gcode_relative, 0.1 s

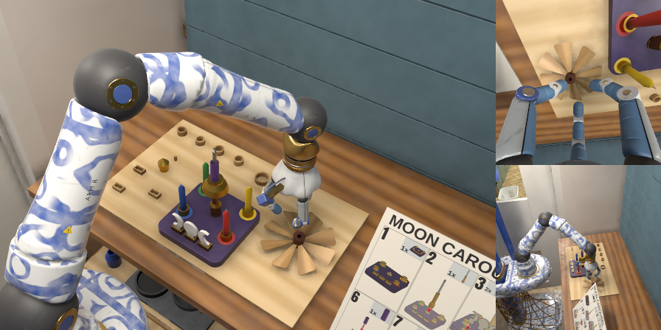R 524 -152 116, 3 1 -100, 63 78 2, 40, tips 0 -28 147, 24 14 147, -24 14 146. Camera -69 -437 921, 58 39 -72, 58 -81 3

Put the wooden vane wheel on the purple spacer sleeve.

G91 G1 X2.8 Y-6.4 Z-13.6 A-0.2 B0.8 C-0.1 S40.0
